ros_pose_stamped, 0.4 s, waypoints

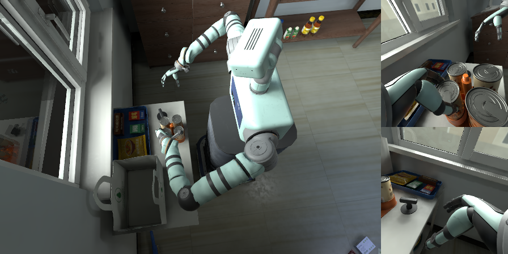R 361 -328 110, 8 50 -86, 99 -15 0, 75, tips 12 -4 105, 18 83 106, 3 83 106. L 417 -33 106, -28 -34 -90, -79 61 1, 46, tips 13 -9 105, 18 -67 105, 3 -67 105. Base. Camera 341 417 1277, -5 -37 -93, -99 13 0
right_pose: {position: {x: 0.3608, y: -0.3285, z: 0.1105}, orientation: {x: -0.731, y: -0.631, z: -0.199, w: 0.171}}
right_gripper: {position: 0.0747}
right_thumb: {thumb_x: 0.0124, thumb_y: -0.0045, thumb_z: 0.1049}
right_index: {index_x: 0.0179, index_y: 0.0829, index_z: 0.1056}
right_middle: {middle_x: 0.0029, middle_y: 0.0827, middle_z: 0.1056}
left_pose: {position: {x: 0.4168, y: -0.0330, z: 0.1060}, orientation: {x: 0.429, y: -0.875, z: 0.095, w: 0.204}}
left_gripper: {position: 0.0457}
left_thumb: {thumb_x: 0.0131, thumb_y: -0.0091, thumb_z: 0.1047}
left_index: {index_x: 0.0175, index_y: -0.0673, index_z: 0.1052}
left_middle: {middle_x: 0.0032, middle_y: -0.0675, middle_z: 0.1050}
base: {forward: 0.0000, left: 0.0000, turn_left: 0.000}

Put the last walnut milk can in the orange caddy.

right_pose: {position: {x: 0.3609, y: -0.3285, z: 0.1104}, orientation: {x: -0.731, y: -0.631, z: -0.198, w: 0.170}}
right_gripper: {position: 0.0754}
right_thumb: {thumb_x: 0.0125, thumb_y: -0.0050, thumb_z: 0.1048}
right_index: {index_x: 0.0179, index_y: 0.0830, index_z: 0.1056}
right_middle: {middle_x: 0.0029, middle_y: 0.0833, middle_z: 0.1056}
left_pose: {position: {x: 0.4171, y: -0.0328, z: 0.1055}, orientation: {x: 0.430, y: -0.874, z: 0.094, w: 0.205}}
left_gripper: {position: 0.0525}
left_thumb: {thumb_x: 0.0129, thumb_y: -0.0052, thumb_z: 0.1047}
left_index: {index_x: 0.0178, index_y: -0.0715, index_z: 0.1057}
left_middle: {middle_x: 0.0032, middle_y: -0.0713, middle_z: 0.1052}
base: {forward: -0.0001, left: 0.0001, turn_left: 0.000}
